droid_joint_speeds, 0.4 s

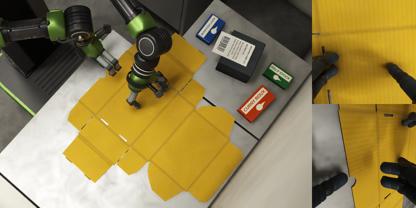R joints -50 -5 91 1 -87 50, 379 44 808, 62 0 -79, 79 0 62, 45, tips 0 -32 130, 12 31 131, -12 31 131. L joints -12 7 77 40 -73 78, 528 62 801, 25 -2 -97, -18 -98 -3, 79, tips 0 48 145, 12 -48 147, -12 -49 146. Torso joints 721. Base. Camera 764 -189 2030, -16 19 -97, 76 65 1

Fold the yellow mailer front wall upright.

[0.01, 0.02, -0.08, 0.00, 0.05, -0.02, 0.64, 0.000, 0.000, 0.000, 0.000, 0.000, 0.000, 0.000, 0.000, 0.000, 0.01, 0.00, -0.01, 0.00, 0.00, -0.01, 0.34, 0.000, 0.002, 0.000, 0.000, 0.000, 0.000, 0.000, 0.000, 0.000, 0.000, 0.000, 0.000, 0.000]
